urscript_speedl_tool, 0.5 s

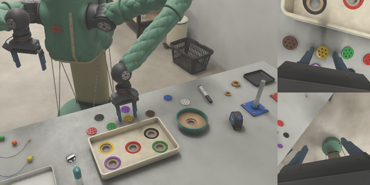R -468 624 1005, 0 100 0, -98 0 20, 110. L -55 834 908, 10 97 -24, -92 0 -40, 62. Camera 852, 0 61 79, 100 1 0

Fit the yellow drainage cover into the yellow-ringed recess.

speedl(in_tool([0.000, 0.000, 0.000, 0.00, 0.00, 0.00]), a=5) # right
rq_move(0) # right
speedl(in_tool([0.001, -0.005, 0.005, 0.00, 0.00, 0.00]), a=5) # left
rq_move(112) # left
